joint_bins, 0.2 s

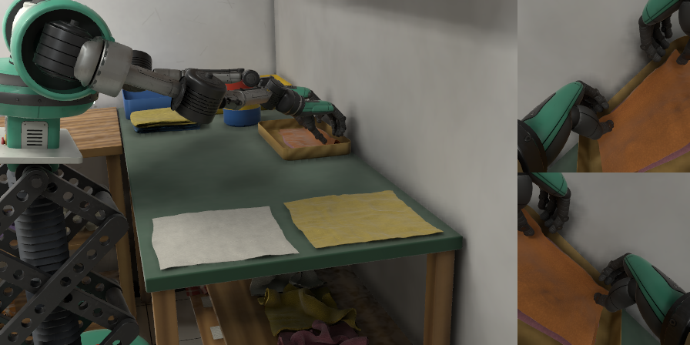R joints 73 4 -76 49 6 -44 67, 746 13 42, 41 -2 -91, 91 9 41, 24, tips 15 27 125, 21 67 125, 4 66 126, -12 67 121, -27 69 109. L joints 64 24 -51 49 59 -24 -12, 773 177 43, 41 -11 -91, -84 35 -42, 25, tips 15 -27 124, 21 -66 126, 4 -67 126, -13 -66 122, -28 -69 109. Torso joints 223. Base. Camera -88 -1597 533, 34 89 -31, 93 -37 -4

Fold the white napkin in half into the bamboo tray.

128 130 128 131 128 126 128 67 128 128 128 128 128 128 128 128 128 128 128 128 128 128 128 128 129 128 129 126 127 130 67 128 128 128 128 128 128 128 128 128 128 128 128 128 128 128 128 128 128 128
